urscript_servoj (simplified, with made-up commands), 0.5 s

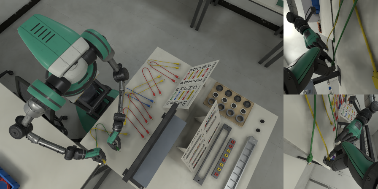R joints -28 49 16 122 80 -29 -102, 456 -320 64, 79 -17 -59, 22 98 1, 2, tips 16 34 124, 17 58 125, 7 45 63, -11 42 56, -22 42 51. L joints 37 3 -54 90 42 -44 -85, 485 -207 69, 72 -35 -60, 44 90 0, 2, tips 17 -35 124, 16 -59 125, 7 -45 63, -10 -43 56, -22 -42 51. Torso joints 227. Base. Camera 675 -191 1310, -21 29 -93, 82 57 0
right: servoj([-0.4864, 0.8567, 0.2858, 2.1277, 1.3911, -0.5074, -1.7721])
right: rq_move(250)
right: set_thumb([0.016, 0.034, 0.124])
right: set_index([0.017, 0.058, 0.125])
right: set_middle([0.007, 0.045, 0.063])
right: set_ring([-0.011, 0.042, 0.056])
right: set_little([-0.022, 0.042, 0.051])
left: servoj([0.6439, 0.0567, -0.9371, 1.5670, 0.7416, -0.7763, -1.4814])
left: rq_move(250)
left: set_thumb([0.017, -0.035, 0.124])
left: set_index([0.016, -0.059, 0.125])
left: set_middle([0.007, -0.045, 0.063])
left: set_ring([-0.010, -0.043, 0.056])
left: set_little([-0.022, -0.042, 0.051])
set_torso([0.227])
set_base([0.000, 0.000, 0.0000])

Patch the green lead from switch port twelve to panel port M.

right: servoj([-0.4870, 0.8569, 0.2871, 2.1285, 1.3907, -0.5080, -1.7709])
right: rq_move(255)
right: set_thumb([0.018, 0.051, 0.118])
right: set_index([0.019, 0.041, 0.119])
right: set_ring([-0.011, 0.043, 0.056])
left: servoj([0.6962, 0.2030, -0.9888, 1.9976, 0.6700, -0.9779, -1.1918])
left: rq_move(255)
left: set_thumb([0.018, -0.060, 0.113])
left: set_index([0.021, -0.032, 0.113])
left: set_ring([-0.010, -0.044, 0.055])
left: set_little([-0.021, -0.041, 0.052])
set_base([0.000, 0.000, 0.0001])
